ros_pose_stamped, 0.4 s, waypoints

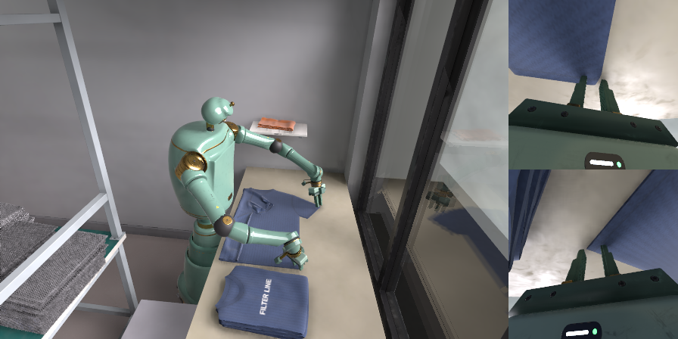R 580 -244 820, 15 32 -94, -84 54 5, 28. L 616 296 818, 24 -19 -95, 50 86 -4, 24. Base. Camera 686 -1300 1877, -26 84 -47, 96 30 1
right_pose: {position: {x: 0.5804, y: -0.2444, z: 0.8197}, orientation: {x: -0.466, y: 0.867, z: 0.106, w: 0.145}}
right_gripper: {position: 0.0279}
left_pose: {position: {x: 0.6161, y: 0.2955, z: 0.8180}, orientation: {x: 0.254, y: 0.955, z: -0.060, w: 0.139}}
left_gripper: {position: 0.0242}
base: {forward: 0.0000, left: 0.0000, turn_left: 0.000}

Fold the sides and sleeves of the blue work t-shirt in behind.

right_pose: {position: {x: 0.5803, y: -0.2446, z: 0.8160}, orientation: {x: -0.465, y: 0.867, z: 0.106, w: 0.145}}
left_pose: {position: {x: 0.6159, y: 0.2955, z: 0.8135}, orientation: {x: 0.254, y: 0.955, z: -0.060, w: 0.139}}
base: {forward: 0.0001, left: -0.0002, turn_left: 0.000}
